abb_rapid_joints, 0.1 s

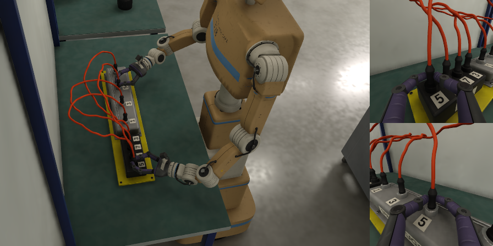R joints 2 5 14 60 -47 15 73, 472 -198 97, 85 51 -13, 52 -85 0, 11, tips 0 -12 144, 0 15 146. L joints 7 12 13 52 -51 20 75, 478 249 97, 84 -53 -13, -53 -85 0, 11, tips 0 12 144, 0 -16 146. Torso joints 702. Base. Camera 653 1211 1501, -23 -61 -76, -96 25 9
T_ROB_R: MoveAbsJ [2.4,4.7,13.6,59.7,-47.1,14.5,73.5], vmax, fine, tool0;
T_ROB_R: g_MoveTo 11.0;
T_ROB_R: Set_thumb [0.0,-12.4,144.4];
T_ROB_R: Set_index [0.0,15.2,146.0];
T_ROB_L: MoveAbsJ [6.5,12.5,13.2,51.5,-51.3,19.8,74.8], vmax, fine, tool0;
T_ROB_L: g_MoveTo 10.9;
T_ROB_L: Set_thumb [0.0,11.7,144.1];
T_ROB_L: Set_index [0.0,-15.8,146.2];
Set_torso [702.4];
Set_base [0.0,0.0,0.0];

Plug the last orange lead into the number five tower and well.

T_ROB_R: MoveAbsJ [2.3,4.7,13.6,60.0,-47.1,14.6,73.5], vmax, fine, tool0;
T_ROB_R: g_MoveTo 0.0;
T_ROB_R: Set_thumb [0.0,15.4,128.1];
T_ROB_R: Set_index [0.0,-26.0,118.9];
T_ROB_L: MoveAbsJ [6.3,12.4,13.4,52.1,-51.5,19.8,74.9], vmax, fine, tool0;
T_ROB_L: g_MoveTo 0.2;
T_ROB_L: Set_thumb [0.0,-15.1,128.7];
T_ROB_L: Set_index [0.0,26.4,118.6];
Set_base [-0.1,0.1,0.0];
